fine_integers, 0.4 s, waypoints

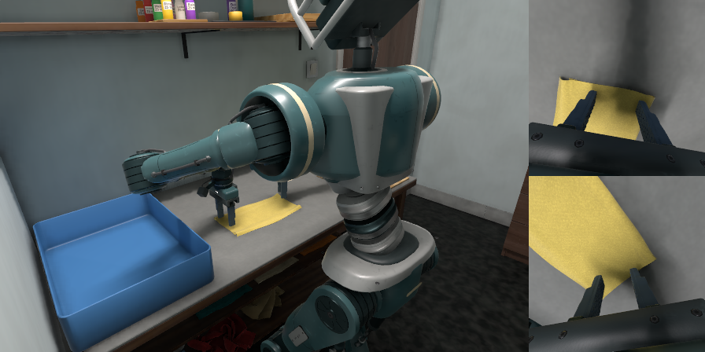R 403 -98 51, 3 0 -100, 89 -46 3, 40. L 422 134 24, 0 -1 -100, 100 1 0, 60. Base. Camera -396 584 570, 73 -55 -40, -61 -79 -4
40288,-9774,5148,26725,16168,456,3974,42155,13382,2363,22070,22260,-35,5979,0,0,0

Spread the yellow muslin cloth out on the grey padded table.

38786,-10203,5919,28736,12148,685,3975,42155,13381,1763,22073,22260,-35,5979,3,-5,0
